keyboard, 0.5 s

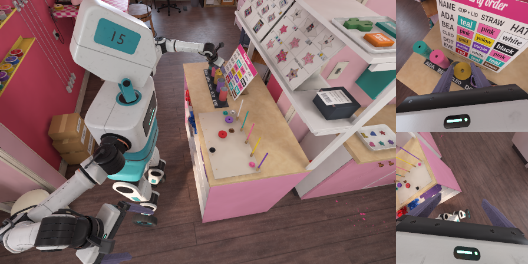R -157 687 122, 44 89 15, -41 34 -85, 128. L 192 840 1193, 39 82 42, 73 0 -69, 54. Base. Camera 1878, 3 80 60, 100 -4 0

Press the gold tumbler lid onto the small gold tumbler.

L> a1 f16 w26 x10
